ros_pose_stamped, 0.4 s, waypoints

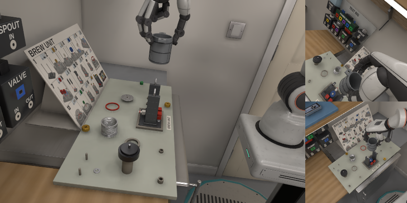R 551 48 1181, 1 0 -100, 93 36 1, 58, tips 22 26 176, 34 105 178, 9 106 178, -14 60 80, -31 59 72. Base. Camera 497 716 1342, 7 -86 -51, -98 -15 12
pose: {position: {x: 0.5514, y: 0.0481, z: 1.1808}, orientation: {x: 0.564, y: 0.826, z: 0.002, w: 0.006}}
gripper: {position: 0.0584}
thumb: {thumb_x: 0.0216, thumb_y: 0.0258, thumb_z: 0.1763}
index: {index_x: 0.0340, index_y: 0.1050, index_z: 0.1780}
middle: {middle_x: 0.0090, middle_y: 0.1060, middle_z: 0.1780}
ring: {ring_x: -0.0143, ring_y: 0.0599, ring_z: 0.0796}
little: {little_x: -0.0312, little_y: 0.0594, little_z: 0.0721}
base: {forward: 0.0000, left: 0.0000, turn_left: 0.000}

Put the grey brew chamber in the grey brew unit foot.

pose: {position: {x: 0.5497, y: 0.0486, z: 1.0569}, orientation: {x: 0.564, y: 0.826, z: -0.001, w: 0.001}}
gripper: {position: 0.0442}
thumb: {thumb_x: 0.0223, thumb_y: 0.0382, thumb_z: 0.1744}
index: {index_x: 0.0325, index_y: 0.0992, index_z: 0.1773}
middle: {middle_x: 0.0089, middle_y: 0.1001, middle_z: 0.1766}
ring: {ring_x: -0.0147, ring_y: 0.0603, ring_z: 0.0795}
little: {little_x: -0.0304, little_y: 0.0589, little_z: 0.0727}
base: {forward: 0.0000, left: -0.0001, turn_left: 0.000}
